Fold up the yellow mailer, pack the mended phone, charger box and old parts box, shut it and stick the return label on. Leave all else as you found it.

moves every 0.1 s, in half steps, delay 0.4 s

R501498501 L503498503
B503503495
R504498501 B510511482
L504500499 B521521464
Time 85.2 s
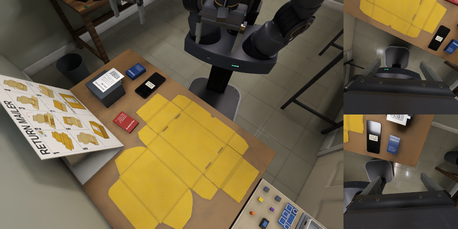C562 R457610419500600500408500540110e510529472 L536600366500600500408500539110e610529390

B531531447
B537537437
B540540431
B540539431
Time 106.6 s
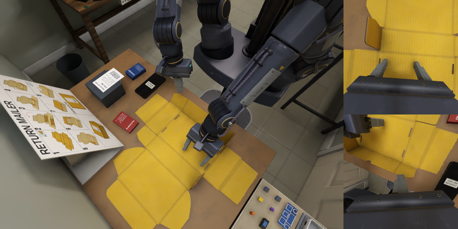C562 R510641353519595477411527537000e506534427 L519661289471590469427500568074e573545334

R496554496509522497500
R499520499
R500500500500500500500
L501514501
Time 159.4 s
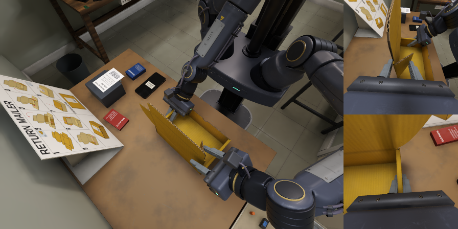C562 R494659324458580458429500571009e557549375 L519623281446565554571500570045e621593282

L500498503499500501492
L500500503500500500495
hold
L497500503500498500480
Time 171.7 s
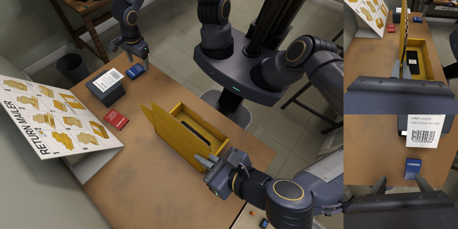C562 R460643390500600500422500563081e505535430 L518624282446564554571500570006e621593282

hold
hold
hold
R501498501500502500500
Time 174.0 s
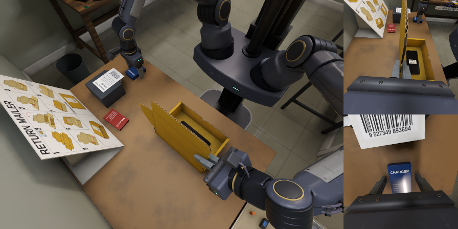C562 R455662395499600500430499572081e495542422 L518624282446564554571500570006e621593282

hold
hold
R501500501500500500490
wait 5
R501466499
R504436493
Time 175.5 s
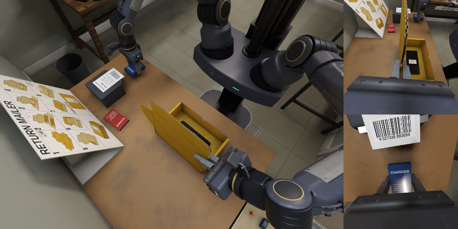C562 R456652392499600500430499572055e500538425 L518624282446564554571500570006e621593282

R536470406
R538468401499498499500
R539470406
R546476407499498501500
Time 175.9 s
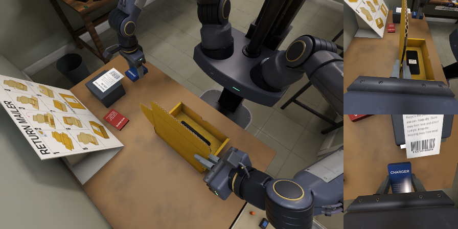C562 R462645374499600501430499571055e504537419 L518624282446564554571500570006e621593282

R554482416499498501500
R564490423
R574496424499498499500
R578500426
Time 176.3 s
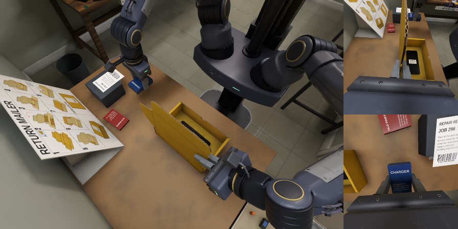C562 R470639354499600500429499571055e507538410 L518624282446564554571500570006e621593282

R578500429500498500500
R577500427500498500500
R577500427e537516444
R578506429499498499500
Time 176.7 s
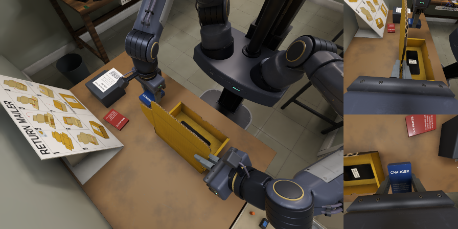C562 R485638338500600500428500570055e511539400 L518624282446564554571500570006e621593282

R573516434
R560540447
R541562462
R519576485
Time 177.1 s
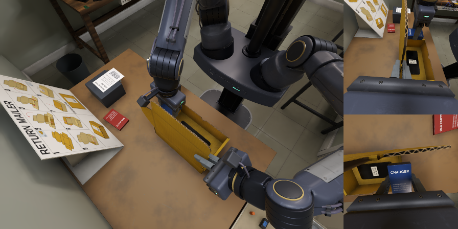C562 R500638323500600501427499569055e518542389 L518624282446564554571500570006e621593282

R506576497
R499558504
R499534504
R500516503
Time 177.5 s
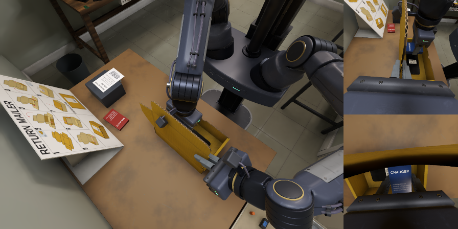C562 R510650314500600501427500569055e522549379 L518624282446564554571500570006e621593282

R500510503499500501512
hold
hold
hold
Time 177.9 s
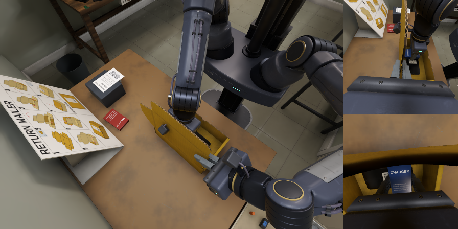C562 R510659314500600500427500569055e521552375 L518624282446564554571500570006e621593282

hold
hold
hold
hold
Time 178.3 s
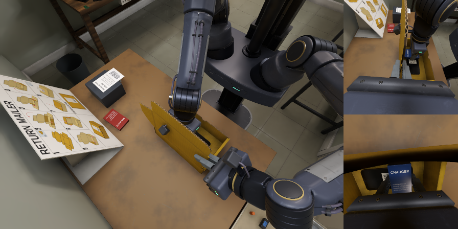C562 R510659314499600500427500569067e521552375 L518624282446564554571500570006e621593282

R506454509
R511410517
R501394530500506500500
R483412542501516499500
R457442556501528499500
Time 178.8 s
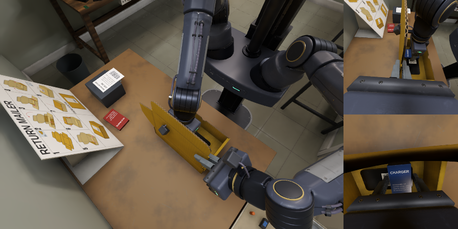C562 R510657315499600500427500569067e521551377 L518624282446564555571500570006e621593282

R439478566500534500500
R429496570500538500500
R427498572500540500500
R427498572500542500500
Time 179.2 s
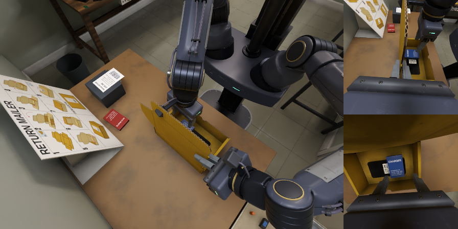C562 R507639322500600500435500576067e522541389 L518624282446564554571500570006e621593282

R426500570500542500500
R426500564500540500500
R426500556500540500500
R429502533500540500500
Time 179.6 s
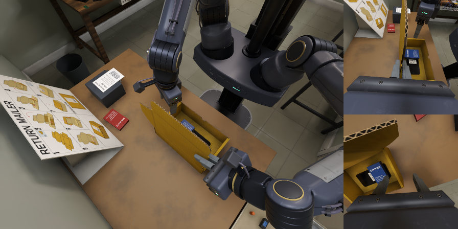C562 R490638338500600500462500593067e518537398 L518624282446564554571500570006e621593282

R429506514500540500500
R431508498501538501500
R429510491500538500500
R428510487500540500500
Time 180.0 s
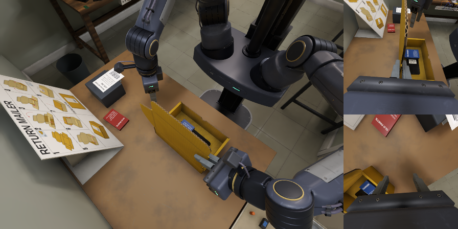C562 R477639347500600500487500599067e513537402 L518624282446564554571500570006e621593282

R428512484500542500500
R432514471500540500500
R431516458499540501500
R433520446499538501500
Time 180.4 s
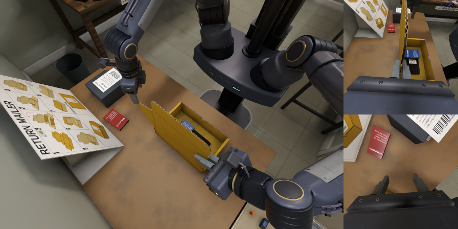C562 R462641345500600500515500599067e508543396 L518624282446564554571500570006e621593282

R434524441500538500500
R449540454500530500500
R466550469499522501500
R485536487
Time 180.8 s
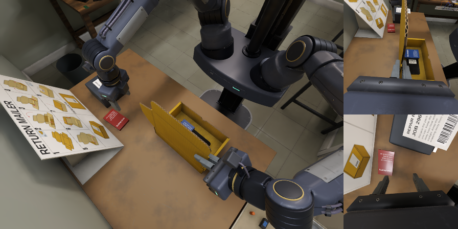C562 R448644337500600500543500590067e501555386 L518624282446564554571500570006e621593282

hold
R499500501
hold
hold
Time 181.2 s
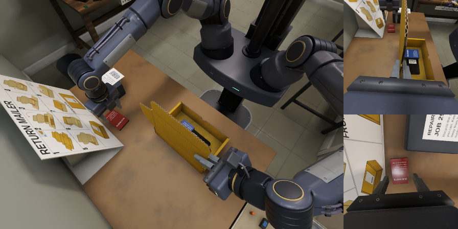C562 R440653330501600501557499582067e495568378 L518624282446564554571500570006e621593282

R504522504500502500504
R507544504
R506548506
R501532501
R501518501
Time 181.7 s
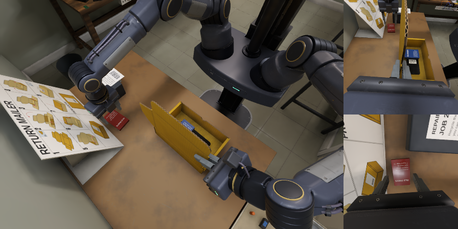C562 R439653329500600500557500582067e495568378 L518624282446564554571500570006e621593282

R501508501
hold
R500500503
R501500501500500500480
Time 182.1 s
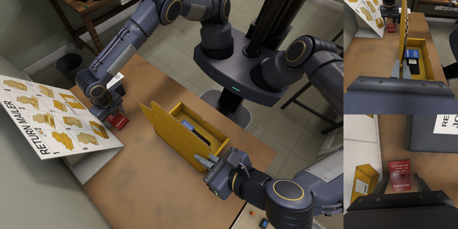C562 R440662330500600500557500582071e494571377 L518624282446564554571500570006e621593282

hold
hold
hold
R500498503
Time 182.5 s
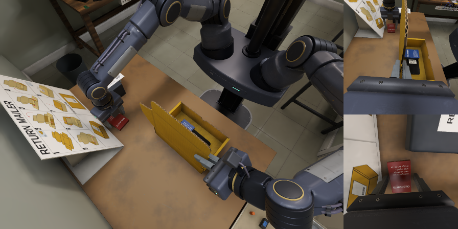C562 R440663330500600500557500582071e494571377 L518624282446564554571500570006e621593282

hold
hold
hold
R503466503499500501490
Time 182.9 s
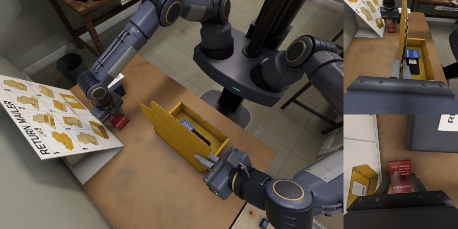C562 R440663330500600500557500582057e494571377 L518624282446564554571500570006e621593282

R506434509499496501500
R524422527500486500500
R542436551501476499500
R559448566500468500500
R564460571500464500500
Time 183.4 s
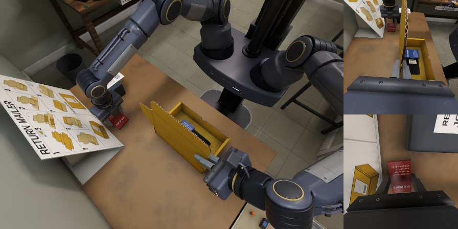C562 R441656330500600500557501582057e496567378 L518624282446564554571500570006e621593282

R570468563501462499500
R573472549501462499500
R579476535501462499500
R579478526500462500500
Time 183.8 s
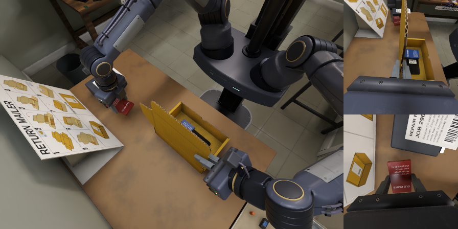C562 R451645342499600499538501592057e503550390 L518624282446564554571500570006e621593282

R578480516500462500500
R578482505500462500500
R577490478501464499500
R577494455501462499500
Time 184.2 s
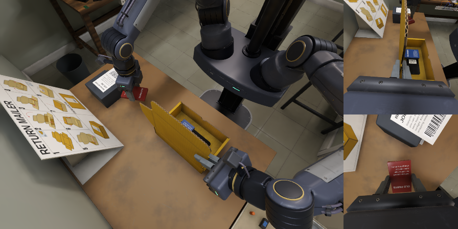C562 R466641350500600500512500599057e510540400 L518624282446564554571500570006e621593282

R577498438500462500500
R574500433500462500500
R577500427500462500500
R576498429500462500500
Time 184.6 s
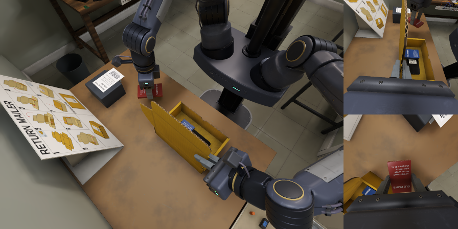C562 R482638346500600500485500599057e516536402 L518624282446564554571500570006e621593282

R577498430499462499500
R576500431499462499500
R574500430500462500500
R571500430499464501500
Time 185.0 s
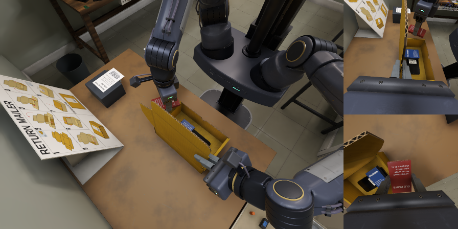C562 R500638329500600500456499590057e520538394 L518624282446564554571500570006e621593282

R571504427497468500500
R568516427499472499500
R550538437500482500500
R532562452
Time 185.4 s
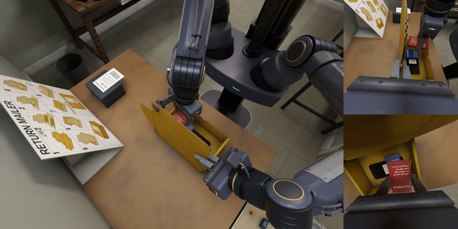C562 R513638316499600500436499577057e525543385 L518624282446564554571500570006e621593282

R513576476
R503578494
R497560503
R497536503
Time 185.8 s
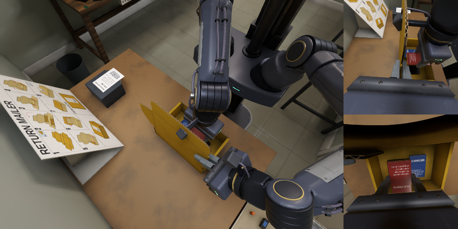C562 R524646303499600501426499567057e529552373 L518624282446564554571500570006e621593282

R500516503
R501510504500500500512
R500502503
hold
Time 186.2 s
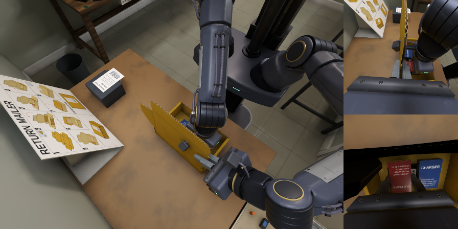C562 R524658301500600500426500568057e529558368 L518624282446564554571500570006e621593282

hold
hold
hold
R501456504
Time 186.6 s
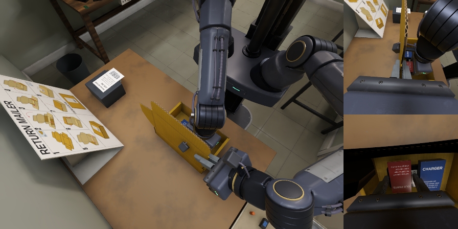C562 R524660302500600500426500568069e529558367 L518624282446564554571500570006e621593282

R500414506500500500497
R496392510496498501500
R486406520491496506500
R467432535482492510500
R450462546474486514472
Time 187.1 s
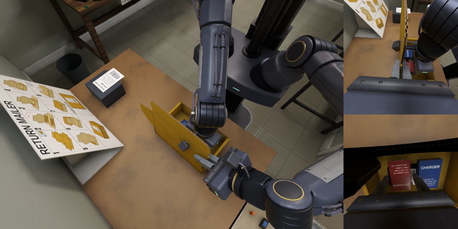C562 R524652302500600500426500568069e529554371 L518624282446564554571500570006e621593282

R442484552473484515500
R442488552472484517472
R444490552472486517500
R443490553470486518486
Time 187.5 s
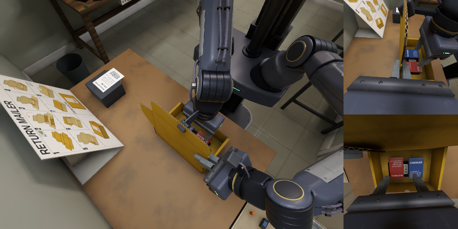C562 R518637308494599488423503563052e528542384 L518624282446564554571500570006e621593282

R442490555470484518500
R442488552472484517490
R436486549472484517500
R428486543472486517500
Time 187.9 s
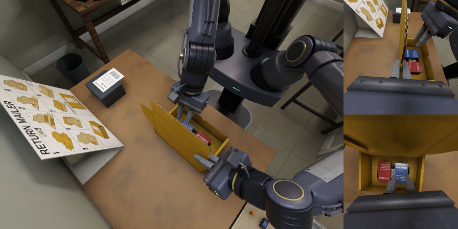C562 R505635319483592464415505552010e525534400 L518624282446564554571500570006e621593282

R418482533472486517500
R409478522472486517500
R409478511474488514500
R417480504479488513500
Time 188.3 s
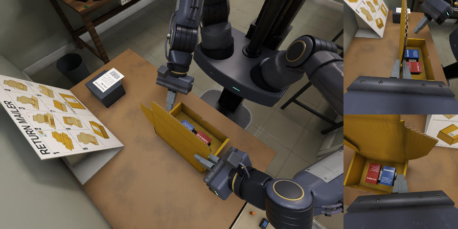C562 R493633328479582447410504543000e521530413 L518624282446564554571500570006e621593282

R427482482483490511500
R438488449489496506500
R465496433
R499498456499500501500
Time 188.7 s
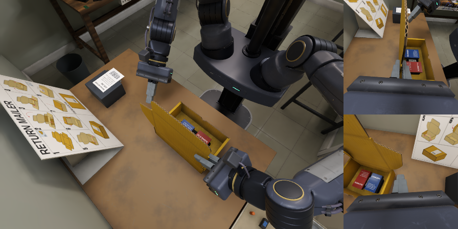C562 R475629330477569431406501533000e507534424 L518624282446564554571500570006e621593282

R524498490
R532496510
R534498517
R535500519
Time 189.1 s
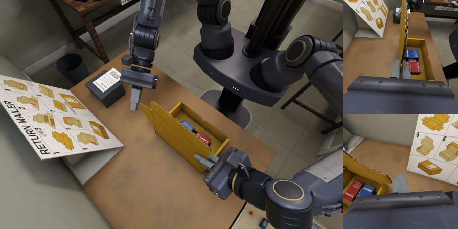C562 R467628320477564427405500531000e500539419 L518624282446564555571500570006e621593282

R544500516
R551500509
R555500502
R554500495
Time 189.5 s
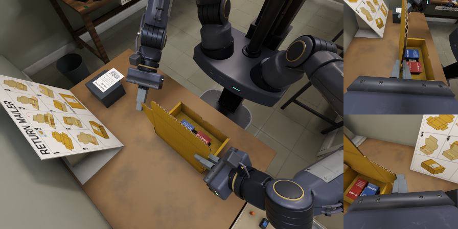C562 R474627323476564427405500532000e507535418 L518624282446564554571500570006e621593282

R544498488500494500500
R534494486500486500500
R524490487501478499500
R518488490500476500500
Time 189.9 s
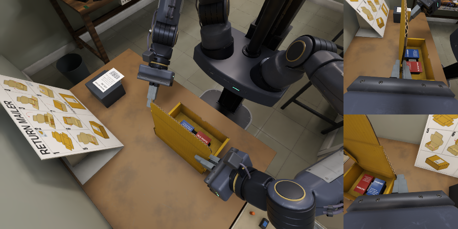C562 R483627324476564427405500531000e516532416 L519624281445564554570500571006e622593282

R516488493499476499500
R517490494499476499500 L499502507499502501500
R513490502499474499500 L504502510490500507500
R517494509499472501500 L510502516483500514500e537506500
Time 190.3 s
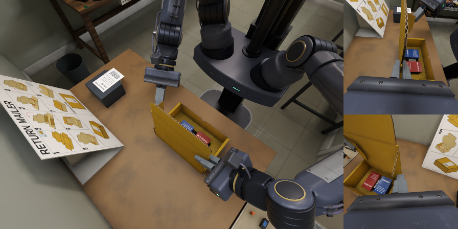C562 R488626321485565425402500519000e509534420 L518624281446564554570500571006e622593282

R517498514497472500500 L514504520479500518500
R521504516499468499500 L517506523474500522500
R520510517499466499500 L518508524472500525500
R521512519499464499500 L520510526470500527500
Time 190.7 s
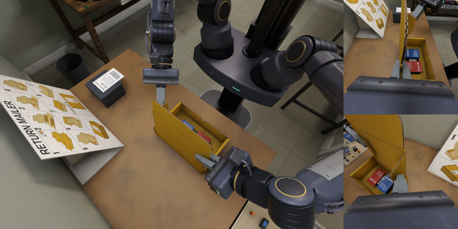C562 R491625321499565424400500502000e492543431 L519624283443564551571507570006e626593282

R522516517499464499500 L518514524470502527500
R522518517499466499500 L518516524470502527500
R524520516499466499500 L518518524472502525500
R524522516499464499500 L520520523472500525500
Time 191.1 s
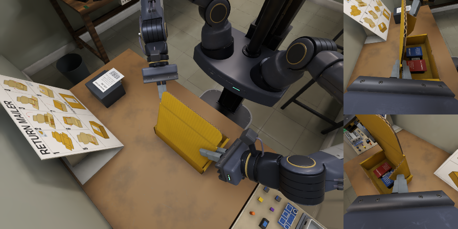C562 R494627325516565426402500479000e477559441 L523625287432562538567532567006e639594284

R523524514499464499500 L518522521472500525500
R521526513500464500500 L517522520472502525500
R518520510500474500500 L513518516479502518500
R513510504499486499500 L507510510489502508500
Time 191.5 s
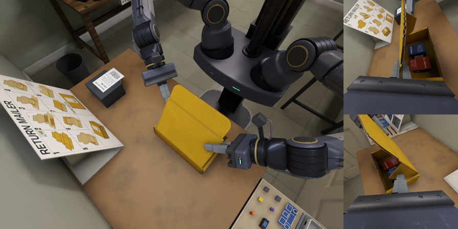C562 R498631328534564431410500456000e468577445 L526628291420555526558557558006e651597287

hold
hold
hold
R496476527500500506500 L500502503500500500500
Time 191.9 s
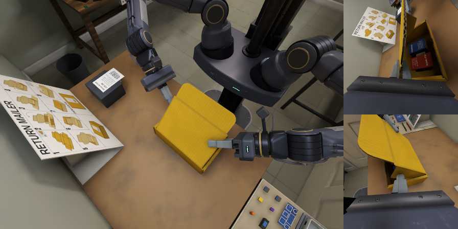C562 R500635330546564438420500440000e464587444 L529631293413546518549573547006e658602290

R488450551498498516500 L501504504
R497438548497496525500 L504508507493500507500
R511442526495496532500 L507512510487500513500
R518442513495496535500 L508516511483500514500
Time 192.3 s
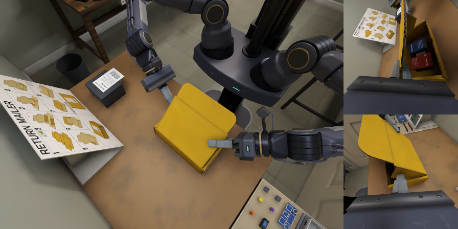C562 R500633332546564438420499440000e464586445 L529631293413546518549573547006e658602290

R521444510494496537500e542426509 L507516510484500513500
R531450500494494537500 L506510506490500510500
R545458486494494534500
R564476462496496527500 L501502501
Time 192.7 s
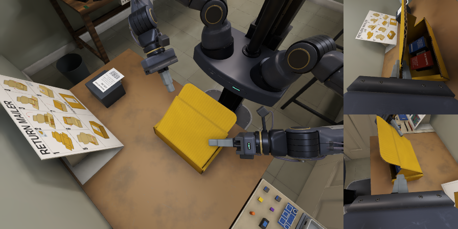C562 R501621339532571437424480438000e472571453 L530633294410541514543580541006e661605291

R575496443497498520500
R583506433497498517500
R581508434497498514500e536460397
R583508436497498514500e532474396
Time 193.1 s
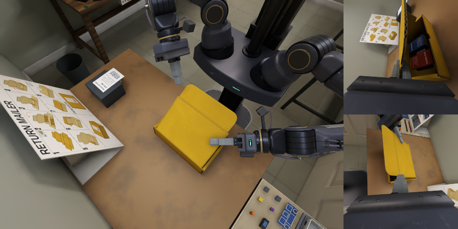C562 R511613334516575436434460437000e481555448 L530634295408538512540584537006e662608292

R577512441497498514500e531484400
R558522471
R537536503
R520548520
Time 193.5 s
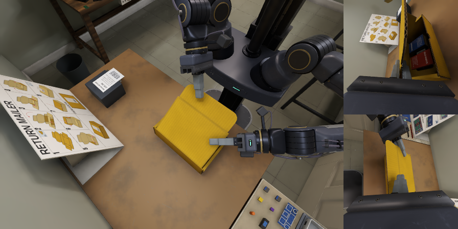C562 R526615321510575435439453436000e489546427 L530634295408538512540584537006e662608292

R511556517
R503560509 L499496501501500499500
R493560499 L499494501
R486552491
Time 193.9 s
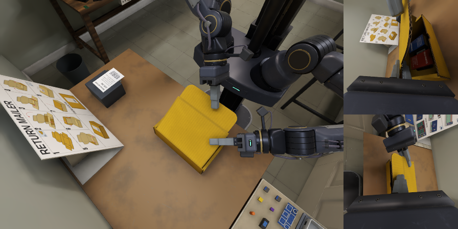C562 R535621319507575434441450437000e493544418 L531635295408538513540584536006e662608292

R480544486
R476536481
R473532479503502500500
R476524481
